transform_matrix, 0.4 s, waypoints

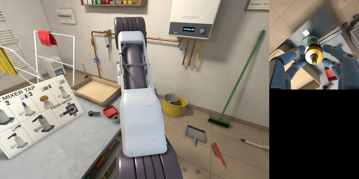R 613 -569 125, -1 1 -100, -78 62 2, 39, tips 18 -27 146, 18 28 147, -18 28 147, -18 -28 147. Camera 194 112 643, 38 -73 -57, -89 -46 0
matrix: -0.621 -0.784 -0.011 0.613 -0.784 0.621 0.011 -0.569 -0.001 0.016 -1.000 0.125; gripper: 0.039; thumb: 0.018 -0.027 0.146; index: 0.018 0.028 0.147; middle: -0.018 0.028 0.147; ring: -0.018 -0.028 0.147

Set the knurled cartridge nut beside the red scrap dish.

matrix: -0.617 -0.787 -0.011 0.614 -0.787 0.617 0.011 -0.568 -0.001 0.016 -1.000 0.124; gripper: 0.031; thumb: 0.018 -0.022 0.146; index: 0.018 0.022 0.147; middle: -0.018 0.022 0.147; ring: -0.018 -0.022 0.147
